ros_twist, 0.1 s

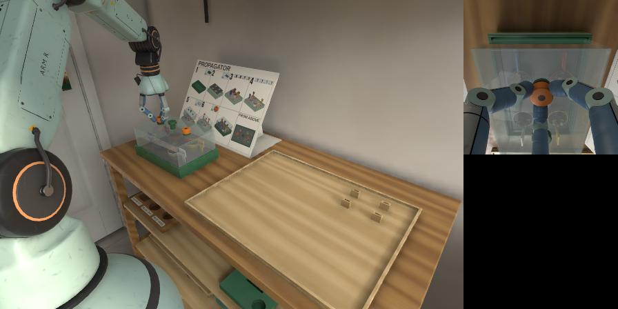R 336 -446 132, -1 -2 -100, -43 -90 2, 19, tips 0 -17 146, 17 9 146, -15 8 146. Base. Camera -474 -19 474, 63 -60 -49, -70 -72 -3

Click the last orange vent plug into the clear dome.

twist: {linear: {x: 0.000, y: 0.000, z: -0.021}, angular: {x: 0.00, y: 0.00, z: 0.00}}
gripper: {position: 0.005}
thumb: {thumb_x: 0.000, thumb_y: 0.000, thumb_z: 0.000}
index: {index_x: -0.001, index_y: 0.001, index_z: 0.009}
middle: {middle_x: 0.000, middle_y: 0.000, middle_z: 0.000}
cmd_vel: {linear: {x: 0.000, y: 0.000}, angular: {z: 0.00}}
